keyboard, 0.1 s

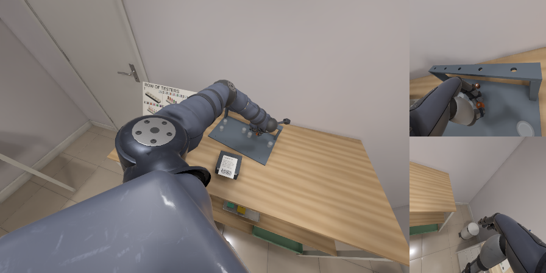R 468 200 -326, 0 100 0, 89 0 46, 96, tips 15 -12 123, 21 106 124, 4 106 125, -13 107 122, -28 104 102. L 331 664 568, 15 99 3, 14 1 -99, 8, tips 15 -36 124, 23 -59 125, 6 -60 125, -9 -40 60, -21 -39 54. Base. Head 63 51. Camera 725, 0 77 63, 100 0 0

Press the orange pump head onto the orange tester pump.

L> a23 r5 s3 q2 x8 ring -1 -1 -2 little 0 -1 -2
